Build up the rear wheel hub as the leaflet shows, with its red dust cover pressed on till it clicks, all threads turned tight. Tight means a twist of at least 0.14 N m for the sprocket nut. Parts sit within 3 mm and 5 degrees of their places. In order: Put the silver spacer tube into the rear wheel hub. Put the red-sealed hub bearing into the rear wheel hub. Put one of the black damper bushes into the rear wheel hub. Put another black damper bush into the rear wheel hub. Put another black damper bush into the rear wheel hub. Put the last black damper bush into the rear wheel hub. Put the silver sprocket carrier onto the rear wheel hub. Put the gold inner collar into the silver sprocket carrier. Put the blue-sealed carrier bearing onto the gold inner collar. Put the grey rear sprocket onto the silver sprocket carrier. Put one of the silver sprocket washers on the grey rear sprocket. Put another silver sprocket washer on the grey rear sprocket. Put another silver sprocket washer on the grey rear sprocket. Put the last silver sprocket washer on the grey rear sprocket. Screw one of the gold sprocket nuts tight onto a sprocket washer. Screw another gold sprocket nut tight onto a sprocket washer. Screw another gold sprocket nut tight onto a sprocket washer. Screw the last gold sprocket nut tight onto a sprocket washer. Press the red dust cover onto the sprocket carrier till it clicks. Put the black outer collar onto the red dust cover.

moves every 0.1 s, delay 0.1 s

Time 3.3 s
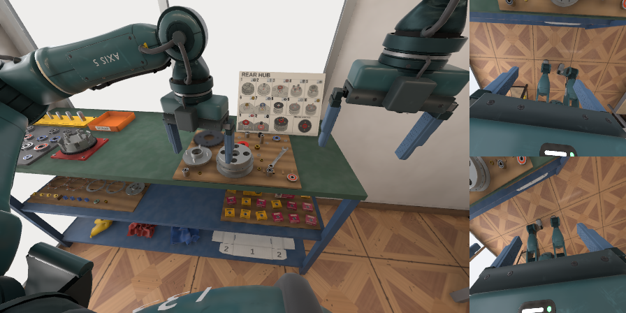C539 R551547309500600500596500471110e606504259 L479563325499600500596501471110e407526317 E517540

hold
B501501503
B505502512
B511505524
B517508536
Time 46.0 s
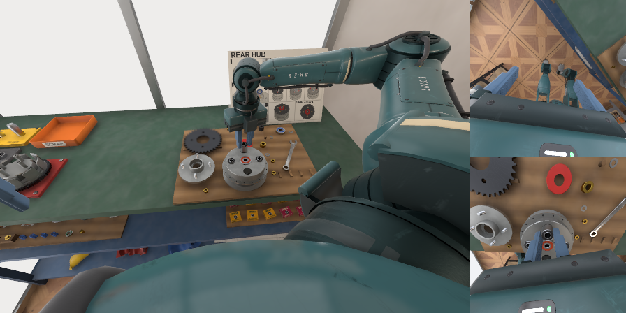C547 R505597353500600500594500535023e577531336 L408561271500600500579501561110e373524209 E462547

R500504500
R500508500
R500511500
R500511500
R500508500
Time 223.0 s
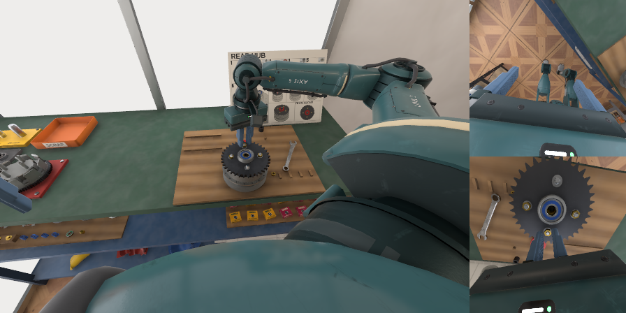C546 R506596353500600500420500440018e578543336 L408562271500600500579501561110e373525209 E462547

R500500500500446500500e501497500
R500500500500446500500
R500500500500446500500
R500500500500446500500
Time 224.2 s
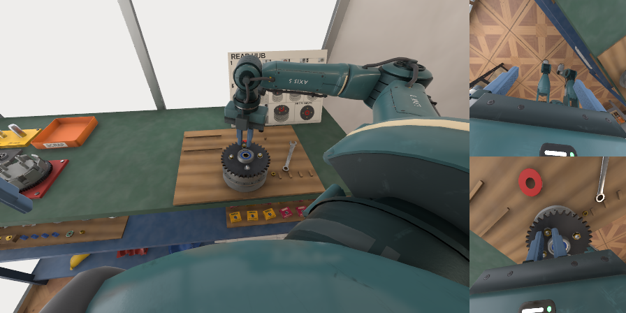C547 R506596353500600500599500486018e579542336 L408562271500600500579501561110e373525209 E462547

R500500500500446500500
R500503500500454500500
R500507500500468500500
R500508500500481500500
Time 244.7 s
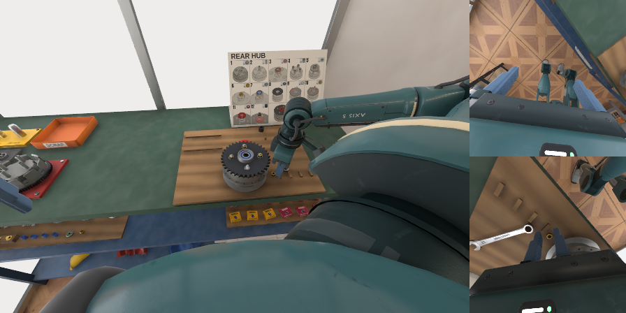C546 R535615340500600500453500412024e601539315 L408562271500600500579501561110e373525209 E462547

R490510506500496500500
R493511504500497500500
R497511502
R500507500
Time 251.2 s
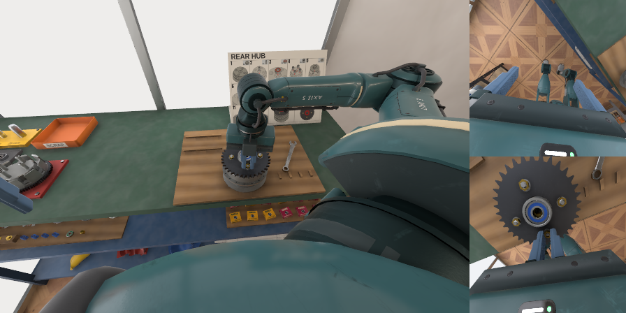C546 R507597331500600500595500469012e582544333 L408562271500600500579501561110e372525209 E462547

R500500500500555500500
R500500500500555500500
R500500501500554500500e501498500
R500500501500555500500
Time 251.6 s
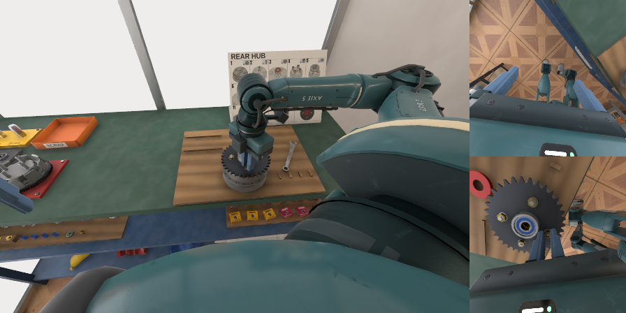C546 R507597331500600500545500411012e582544333 L408562271500600500579501561110e373525209 E462547

R500500501500555500500
R500500501500556500500
R500500501500555500500
R500500501500555500500
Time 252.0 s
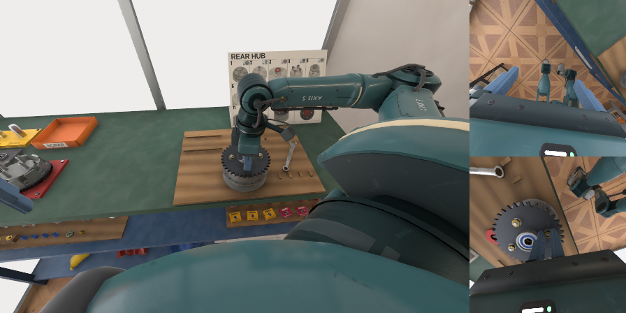C546 R507597332500600500467500406012e582544333 L408562271500600500579501561110e373525209 E462547

R500500501500555500500e501499500
R500500501500555500500
R500500501500556500500
R500500501500554500500
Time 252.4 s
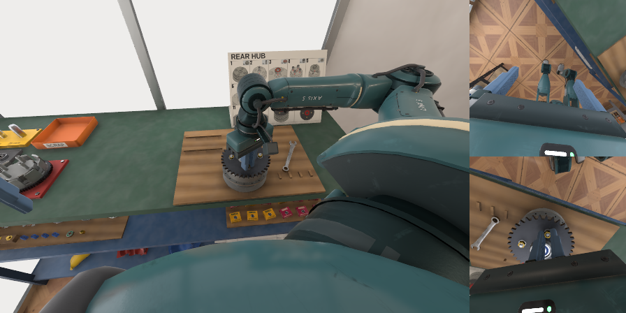C546 R507597332500600500409500458012e582544333 L408562271500600500579501561110e373525209 E462547

R500499501500555500500
R500499501500555500500e501498500
R500499500500552500500
R500499500500533500500
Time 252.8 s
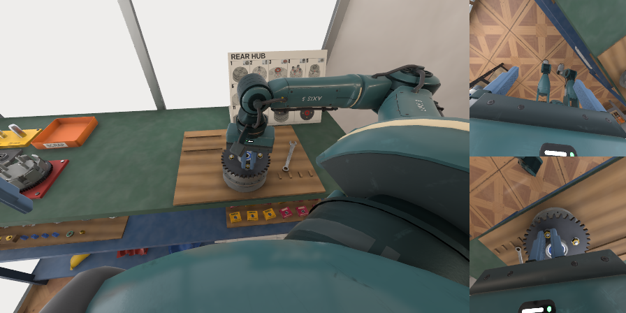C546 R507598331500600500406500533012e582544333 L408562271500600500579501561110e373525209 E462547

R500499500500513500500
hold
hold
R500499500500500500510
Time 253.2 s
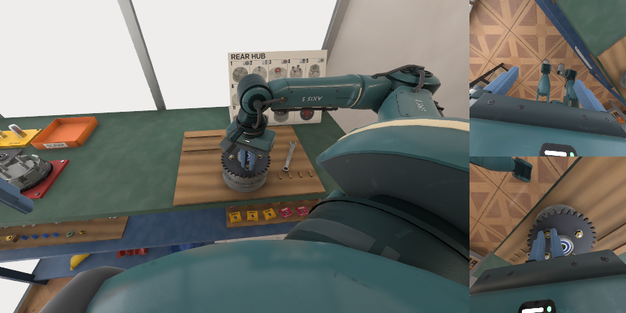C547 R507598331500600500410500544012e582544333 L408562271500600500579501561110e373525209 E462547

R500499500500500500506
R500500500
hold
R500500500500499500500
R500497500500492500500
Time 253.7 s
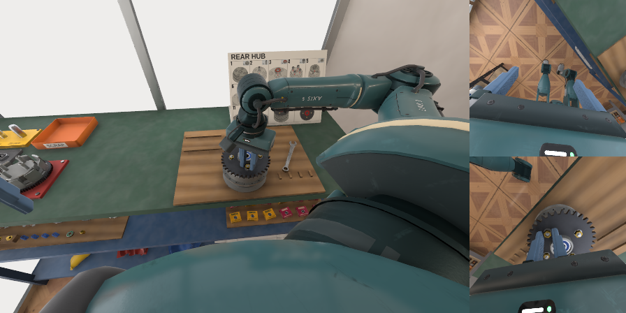C547 R507598332500600500410500544018e582544333 L408562271500600500579501561110e373525209 E462547

R500495500500483500500
R500496500500468500500
R500499500500454500500
R500500500500447500500
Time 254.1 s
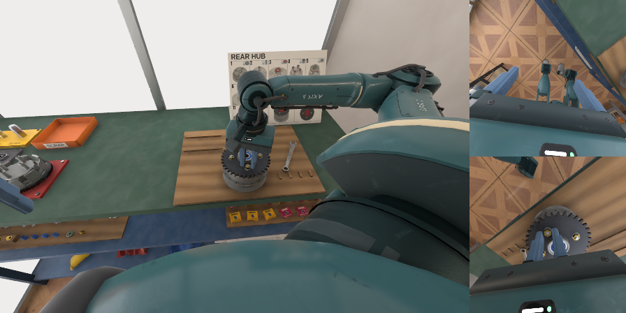C546 R507596332500600500401500511018e582544333 L408562271500600500579501561110e373525209 E462547

R500500500500447500500e501498500
R500500500500447500500
R500500500500446500500
R500500500500446500500
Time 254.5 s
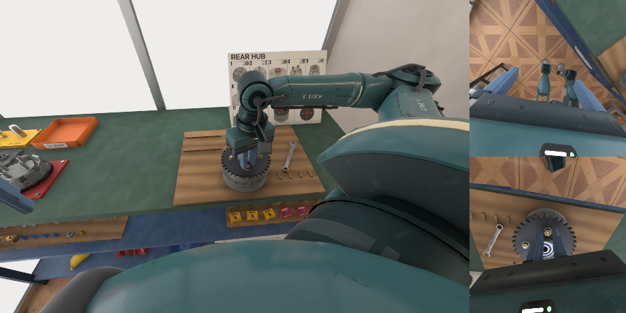C546 R507596332500600500421500438018e582544333 L408563271500600500579501561110e373525209 E462547

R500500500500446500500
R500500500500446500500
R500500500500446500500e500496501
R500500500500447500500
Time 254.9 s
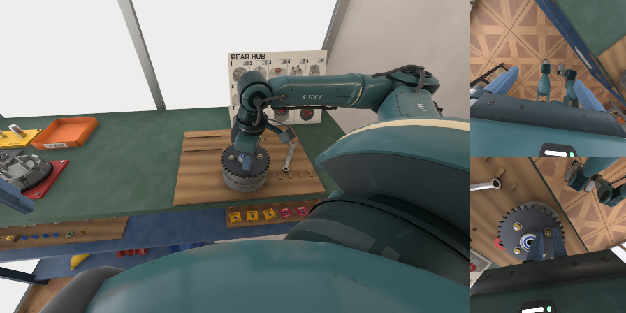C546 R507596332501600500488500401018e582544334 L408563271500600500579501561110e373525209 E462547

R500500500500447500500
R500500500500447500500
R500500500500447500500
R500500500500446500500
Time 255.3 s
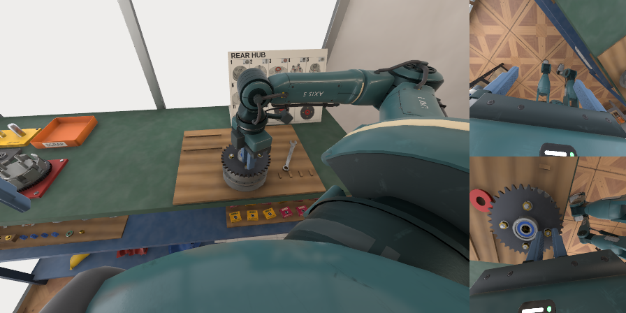C547 R507595332500600501561500421018e582543334 L408561271499600500579501561110e373525209 E462547

R500500500500446500500
R500500500500445500500
R500500500500447500500
R500500500500446500500e500497500
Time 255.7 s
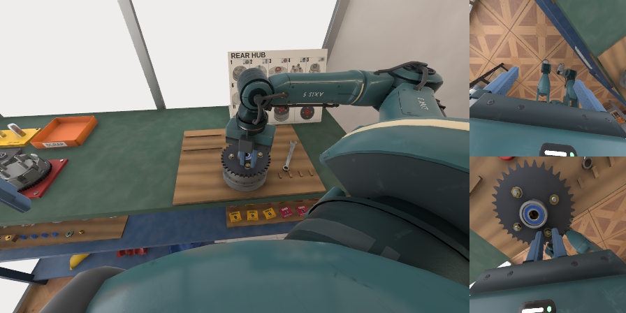C547 R507595332500600501599500487018e582543333 L408561271500600500579501561110e373525209 E462547

R500501500500449500500
R500504500500461500500
R500507500500475500500
R500505500500487500500
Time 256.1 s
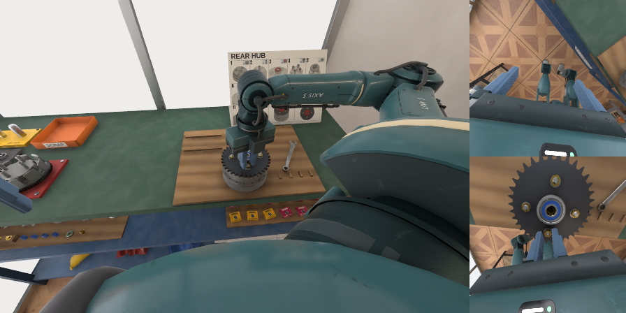C546 R507597331500600500587500549018e582543333 L408562271500600500579501561110e373525209 E462547

hold
hold
R500500500500500500482
hold
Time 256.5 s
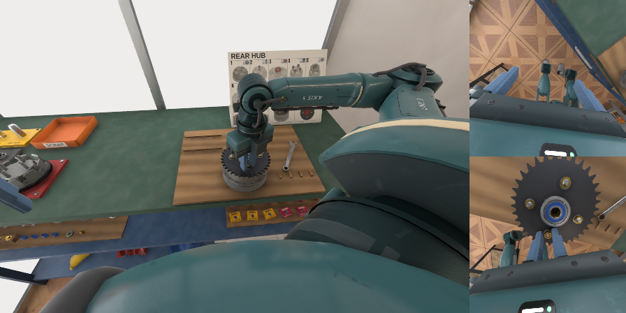C546 R507597332500600500583500556018e582543333 L408562271500600500579501561110e373525209 E462547

hold
hold
R500500500500503500500
R500500500500521500500
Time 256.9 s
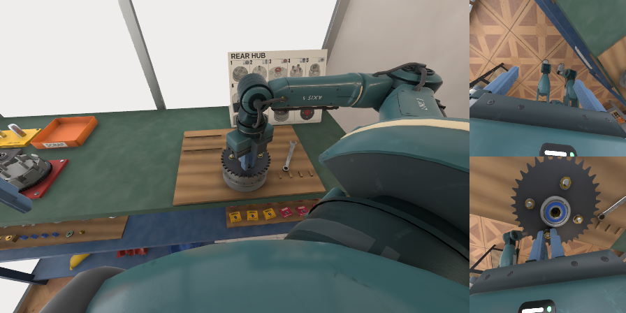C547 R507597332500600500583500555012e582543333 L408562271500600500579501561110e373525209 E462547

R500500500500541500500
R500500500500551500500
R500500500500551500500
R500500500500552500500
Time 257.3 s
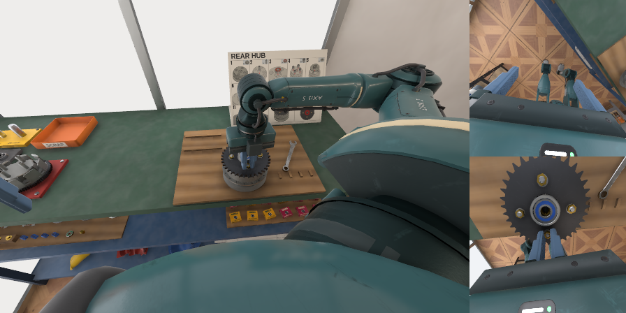C547 R507597332500600501600500502012e582544333 L408562271500600500579501561110e373525209 E462547

R500500500500553500500e501498500
R500500500499553500500
R500500500499552500500
R500500500500552500500
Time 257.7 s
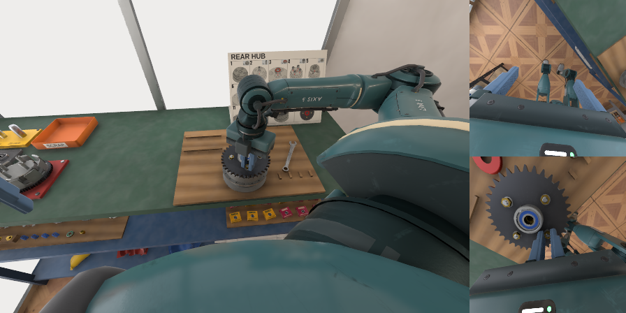C546 R507598332500600500574500432012e582544333 L408562271500600500579501561110e372525209 E462547

R500500500500553500500
R499500500500553500500
R499500500500552500500e499498501
R499500500500552500500
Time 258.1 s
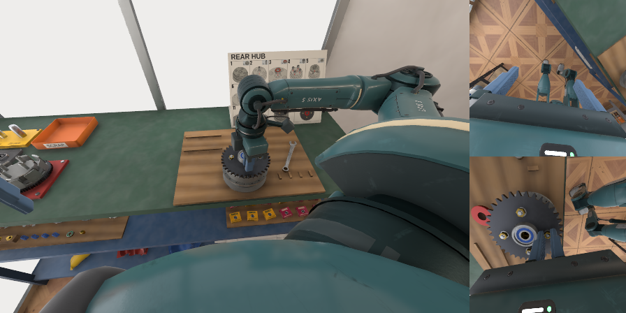C546 R507598331500600500506500400012e582544333 L408562271500600500579501561110e372525209 E462547

R500500500500552500500
R500500500500552500500
R500500500500552500500
R500500501500552500500
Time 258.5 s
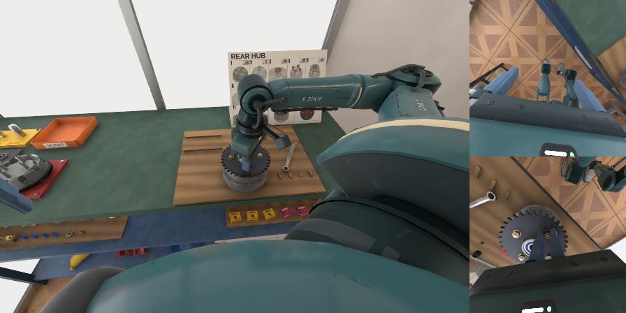C546 R507598331500600500436500423012e582544333 L408562271500600500579501561110e373525209 E462547

R500500501500553500500
R500500501500553500500e501498500
R500500501500553500500
R500500501500553500500
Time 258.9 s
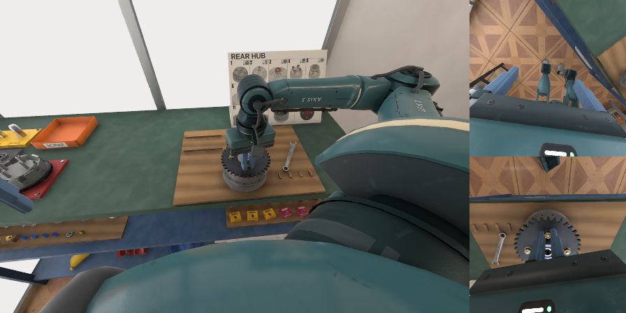C546 R507598331500600500401500489012e582545333 L408562271500600500579501561110e373525209 E462547

R500500501500548500500
R500500501500532500500
hold
hold
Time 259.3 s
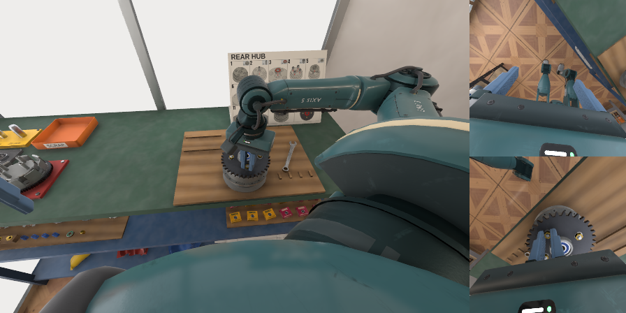C546 R507598331500600500410500544012e582545333 L408562271500600500579501561110e373525209 E462547

hold
R500500501500500500510
R500500501500500500506
hold
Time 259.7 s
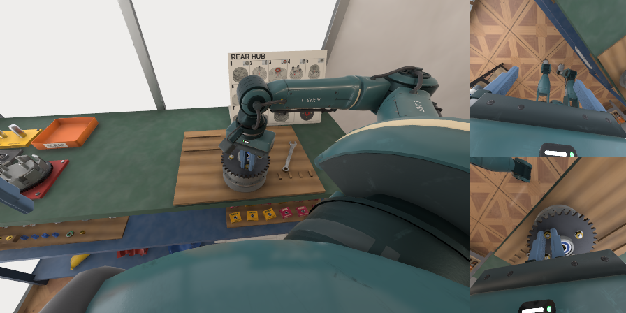C546 R507598332500600500410500545018e582545333 L408562271500600500579501561110e373525209 E462547

hold
R500498499500495500500
R500494499500488500500
R500493500500475500500
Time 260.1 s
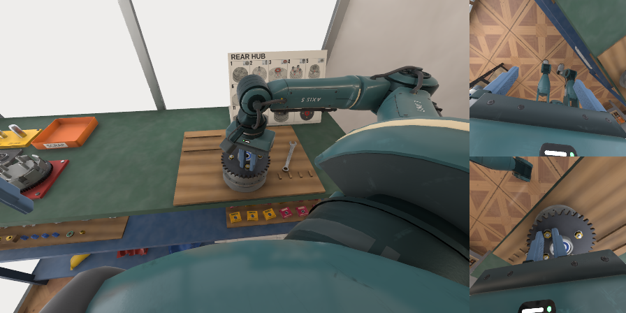C547 R507597331500600500407500537018e582545333 L408562271500600500579501561110e373525209 E462547

R500496500500460500500
R500499500500450500500e502498500
R500500500500447500500
R500500500500447500500
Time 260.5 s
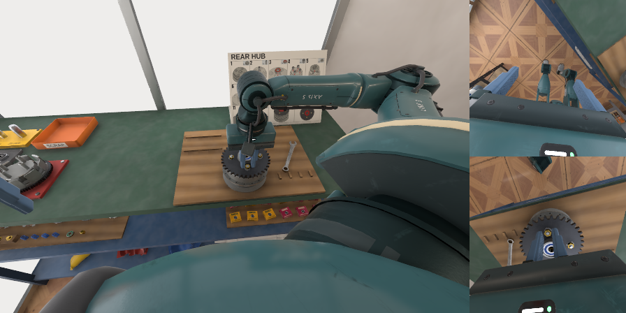C547 R507596331500600500404500472018e582544333 L408562271500600500579501561110e373525209 E462547

R500500500500447500500
R500500500500446500500
R500500500500446500500
R500500500500446500500e502498500
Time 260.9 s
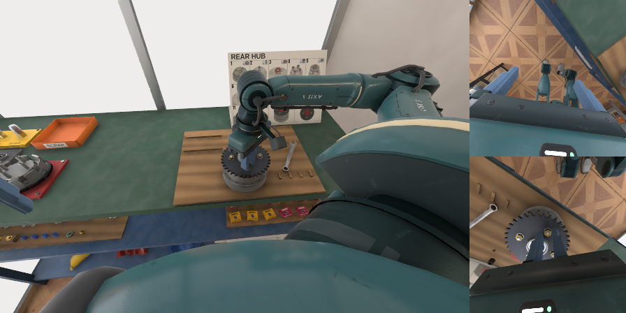C547 R507596331500600500451500413018e582545333 L408562271500600500579501561110e373525209 E462547

R500500500500447500500
R500500500500446500500
R500500500500446500500
R500500500500447500500
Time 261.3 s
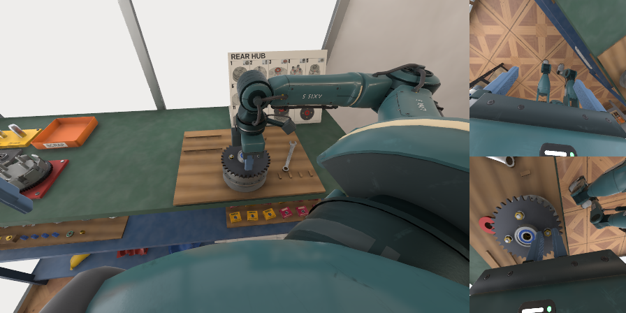C547 R507596331500600500527500404018e582544333 L408562271500600500579501561110e373525209 E462547

R500500500500446500500
R500500500500445500500e502497500
R500500500500446500500
R500500500500447500500
